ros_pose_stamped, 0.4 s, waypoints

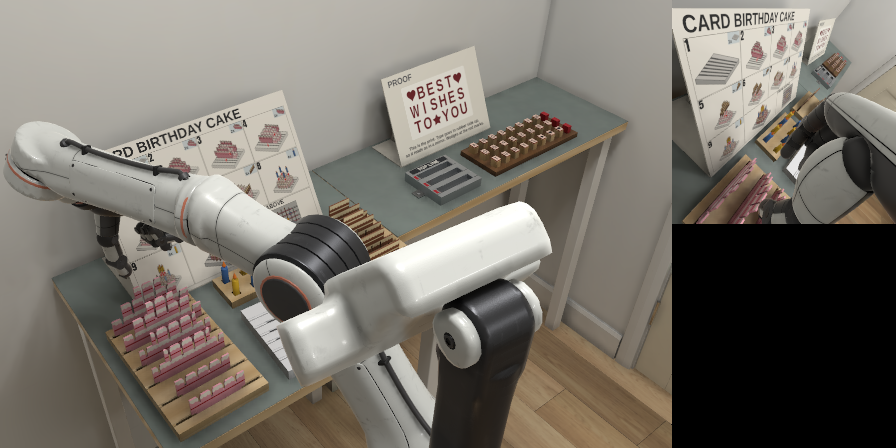R 676 106 194, 1 1 -100, 26 -97 -1, 39, tips 21 25 177, 22 108 178, 9 62 106, -14 57 94, -30 56 85. Base. Camera -234 387 973, 63 -46 -62, -59 -81 0
pose: {position: {x: 0.6763, y: 0.1060, z: 0.1939}, orientation: {x: -0.991, y: -0.130, z: -0.003, w: 0.004}}
gripper: {position: 0.0392}
thumb: {thumb_x: 0.0215, thumb_y: 0.0245, thumb_z: 0.1766}
index: {index_x: 0.0216, index_y: 0.1082, index_z: 0.1782}
middle: {middle_x: 0.0087, middle_y: 0.0617, middle_z: 0.1055}
ring: {ring_x: -0.0138, ring_y: 0.0574, ring_z: 0.0937}
little: {little_x: -0.0304, little_y: 0.0557, little_z: 0.0846}
base: {forward: 0.0000, left: 0.0000, turn_left: 0.000}

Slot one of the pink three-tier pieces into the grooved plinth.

pose: {position: {x: 0.7020, y: 0.1053, z: 0.1724}, orientation: {x: -1.000, y: -0.019, z: -0.002, w: 0.002}}
gripper: {position: 0.0391}
thumb: {thumb_x: 0.0208, thumb_y: 0.0247, thumb_z: 0.1764}
index: {index_x: 0.0213, index_y: 0.1078, index_z: 0.1783}
middle: {middle_x: 0.0087, middle_y: 0.0618, middle_z: 0.1059}
ring: {ring_x: -0.0138, ring_y: 0.0577, ring_z: 0.0942}
little: {little_x: -0.0299, little_y: 0.0551, little_z: 0.0840}
